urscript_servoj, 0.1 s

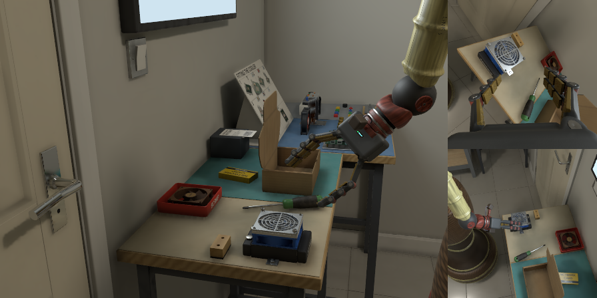R joints 37 -4 57 111 100 42 -32, 484 -113 129, 65 34 -68, 76 -28 59, 102. Torso joints 253. Camera 104 754 506, 54 -78 -30, -83 -56 -3
servoj([0.6504, -0.0703, 1.0020, 1.9344, 1.7421, 0.7416, -0.5575])
rq_move(59)
set_torso([0.253])

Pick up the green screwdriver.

servoj([0.6792, -0.0755, 0.9957, 1.8421, 1.5192, 0.6943, -0.8036])
